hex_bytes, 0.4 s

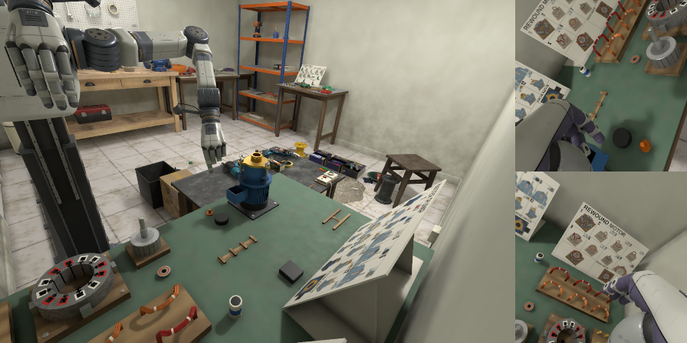R -354 108 462, 1 100 0, 59 0 -81, 96, tips 15 -12 123, 21 106 124, 4 106 125, -13 107 122, -28 104 102. L -135 369 706, 7 100 2, -18 -1 98, 23, tips 14 -21 124, 15 -74 125, 6 -44 74, -10 -40 66, -21 -39 60. Base. Camera 537, 3 48 88, 100 -6 0

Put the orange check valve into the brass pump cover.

8008008008008008000008008008008008008008008008008008008008008008008B964DBB78047827A5DEE80C7CF7FB80883A7FB800800800800800800800800800800800800
